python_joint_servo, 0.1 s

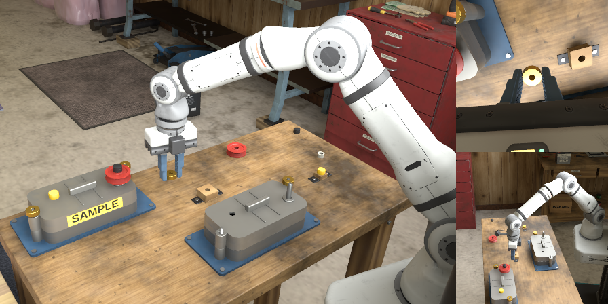R joints -39 39 81 0 60 35, 541 392 92, 0 0 -100, 7 -100 0, 27. Torso joints 491. Base. Camera -397 703 746, 77 -37 -51, -40 -91 6
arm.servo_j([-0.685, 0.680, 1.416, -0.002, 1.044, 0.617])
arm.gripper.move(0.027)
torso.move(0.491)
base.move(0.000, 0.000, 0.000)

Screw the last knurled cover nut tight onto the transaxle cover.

arm.servo_j([-0.721, 0.579, 1.556, -0.002, 1.005, 0.487])
arm.gripper.move(0.022)
